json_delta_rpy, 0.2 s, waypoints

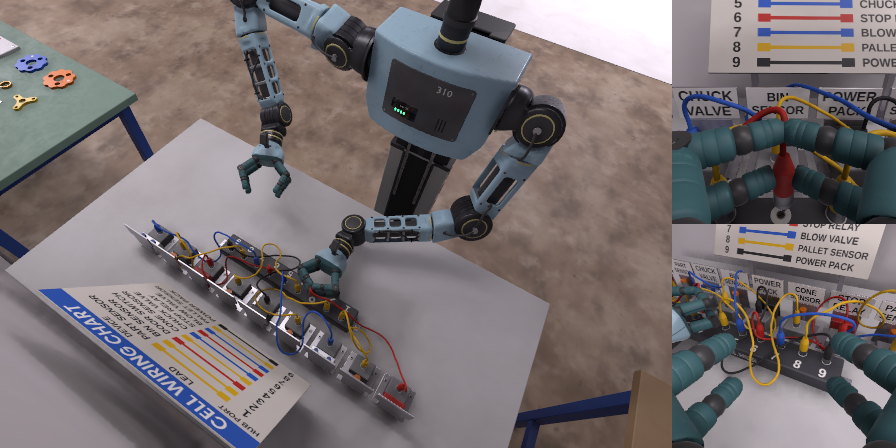R 395 -280 172, 85 39 -34, 42 -91 0, 64, tips 19 -40 123, 19 40 123, -19 40 123, -19 -40 123. L 538 -35 95, 100 -1 0, -1 -100 0, 0, tips 19 6 108, 19 -6 108, -19 -12 108, -19 12 108. Base. Camera 814 151 930, -49 -24 -84, -52 85 6

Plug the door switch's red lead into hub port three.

{"right": {"position": {"x": 0.1, "y": 0.2, "z": 0.0}, "rotation": {"roll": 0.0, "pitch": -0.1, "yaw": 0.0}, "thumb": {"thumb_x": 0.0, "thumb_y": 0.6, "thumb_z": 0.1}, "index": {"index_x": 0.0, "index_y": 0.0, "index_z": 0.1}, "middle": {"middle_x": 0.0, "middle_y": 0.4, "middle_z": -0.1}, "ring": {"ring_x": 0.0, "ring_y": 0.0, "ring_z": 0.1}}, "left": {"position": {"x": 2.9, "y": 0.1, "z": -3.7}, "rotation": {"roll": -0.6, "pitch": -0.1, "yaw": 0.0}, "thumb": {"thumb_x": 0.0, "thumb_y": -8.6, "thumb_z": -7.6}, "index": {"index_x": 0.0, "index_y": 13.5, "index_z": -11.5}, "middle": {"middle_x": 0.0, "middle_y": 14.7, "middle_z": -11.6}, "ring": {"ring_x": 0.0, "ring_y": -15.3, "ring_z": -12.4}}, "base": {"forward": 0.0, "left": -0.1, "turn_left": 0.0}}
